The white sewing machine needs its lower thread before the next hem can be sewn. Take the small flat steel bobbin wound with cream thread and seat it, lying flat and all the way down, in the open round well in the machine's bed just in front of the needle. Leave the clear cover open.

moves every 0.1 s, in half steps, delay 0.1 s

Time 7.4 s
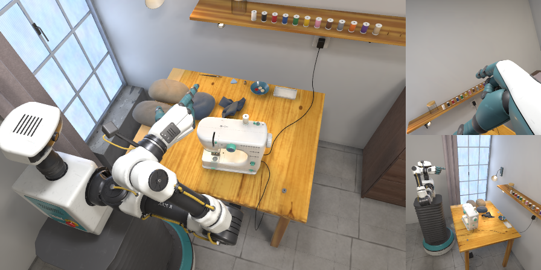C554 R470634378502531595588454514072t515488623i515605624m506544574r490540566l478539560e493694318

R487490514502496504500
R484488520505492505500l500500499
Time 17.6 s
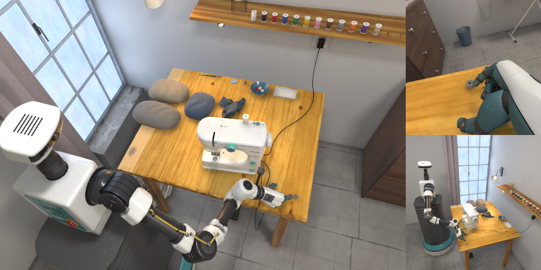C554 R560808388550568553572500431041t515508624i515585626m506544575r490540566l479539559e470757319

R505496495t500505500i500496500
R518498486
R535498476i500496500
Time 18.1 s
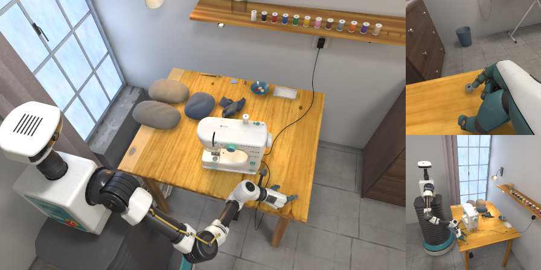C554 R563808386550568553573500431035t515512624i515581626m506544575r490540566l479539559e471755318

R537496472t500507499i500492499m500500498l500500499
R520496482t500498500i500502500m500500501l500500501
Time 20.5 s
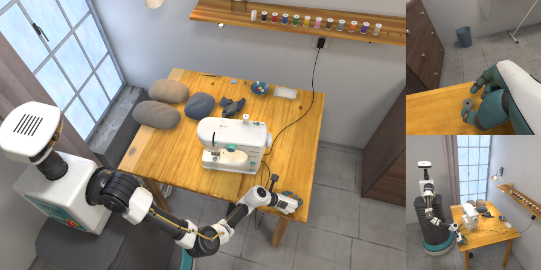C554 R573812382550568553573500431018t515524624i515569625m506543574r490540566l479539559e472757324

R503508506r500500501
R503506506
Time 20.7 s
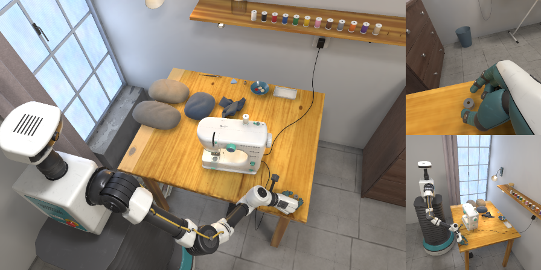C554 R574813382550568553573500431019t515523625i515570626m506544574r490540566l479539559e472758326

R502508502
R500506502
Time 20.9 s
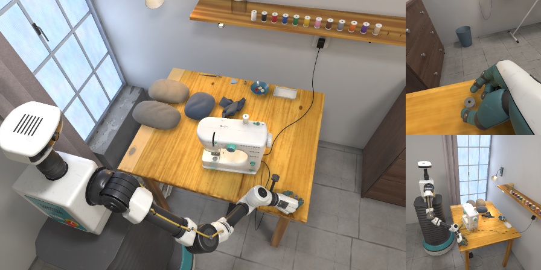C554 R574814383550568553573500431019t515523625i515570626m506543574r490540566l479539559e472758326

R498506500
R498502502
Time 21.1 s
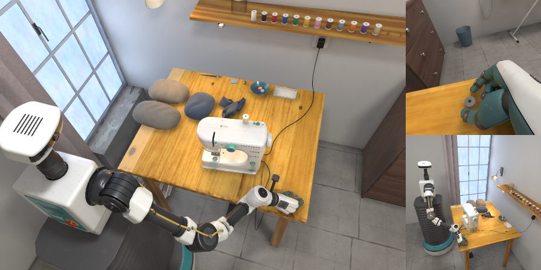C554 R575815383550568553573500431019t515523625i515570626m506543574r490540566l479539559e471759327

R498504500
R498504500
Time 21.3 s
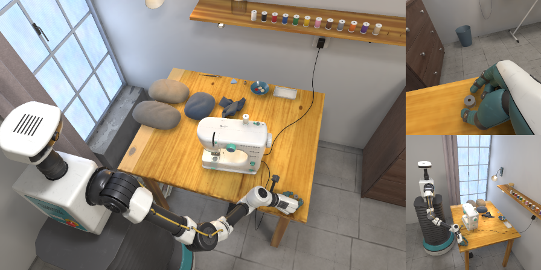C554 R575816383550568553573500431019t515523625i515570626m506543574r490540566l479539559e471760328

R498504500
R498496500t499500499
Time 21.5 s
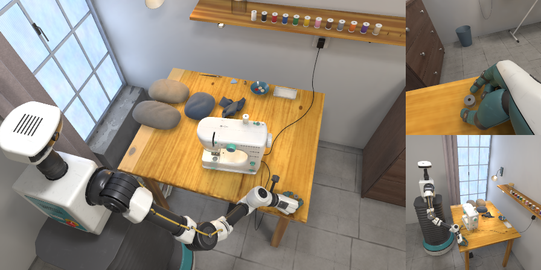C554 R575816383551568553573500431019t516523625i515570626m506543574r490540566l479539559e471760329

hold
hold
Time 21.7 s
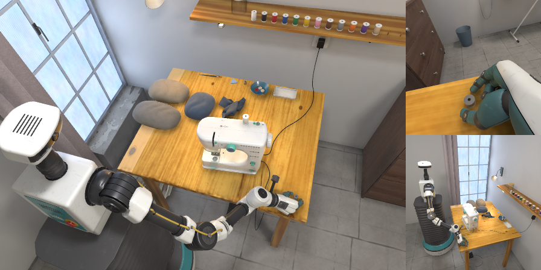C554 R574816383551568554573500431019t516523625i516570626m506543574r490540566l479539559e471760329

hold
hold
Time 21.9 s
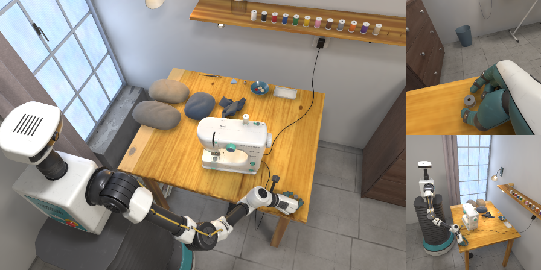C554 R575816383550568553573500431019t515523624i515570626m506543574r490540566l479539559e471760328

Ri499500499
R498494502t500504500i500494499
Ri500495500
R500492502
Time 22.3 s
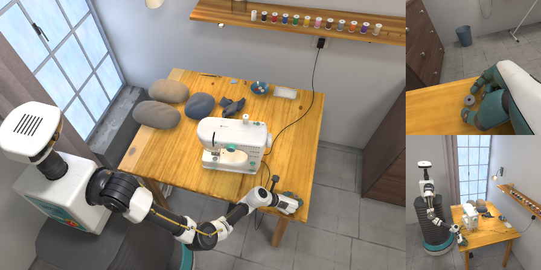C554 R575816383550568553573500431015t515525624i515567625m506543574r490540566l479539559e471760329

R500494502t500503500i500496500
R500494502t499503500i500495500
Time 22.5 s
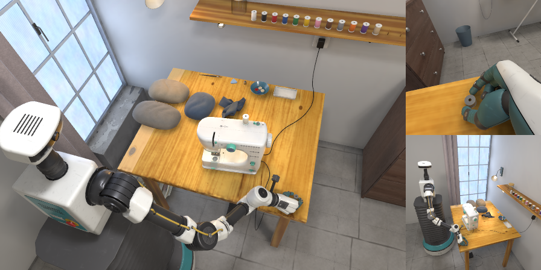C554 R575816383550568553573500431013t515527624i515566626m506543574r490540566l479539559e471760329

Ri500495500
Rt499503500i500495500
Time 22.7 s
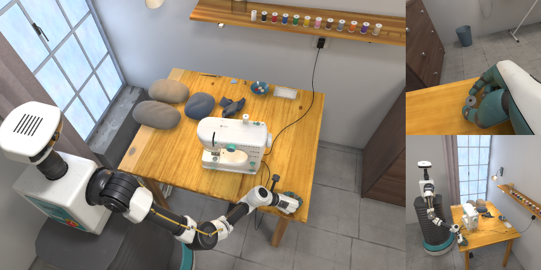C554 R575816383550568553573500431009t515529624i515562625m506543574r490540566l479539559e471760329

Rt500503500i500495500
Rt501500500i500498499
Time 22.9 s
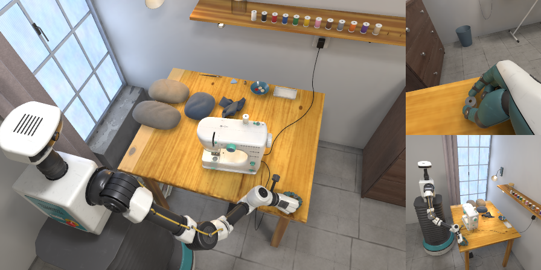C554 R575816383550568553573500431008t515530624i515560626m506543574r490540566l479539559e471760329

Rt501505499i501494498m500500499r500500499
Rt501510497i501491496m500500497r500500497l500500498
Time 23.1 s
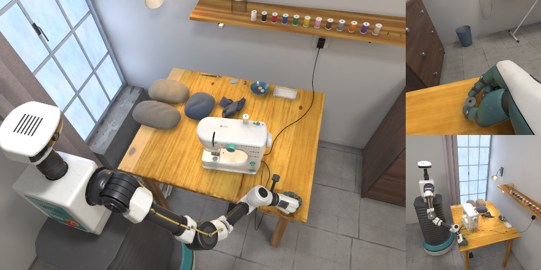C554 R575815383550568553573500431007t515529624i516559625m506543574r490540566l479539559e471760329

Rt501512497i502490497
Rt501512497i502490497m500500497r500500497l501500497
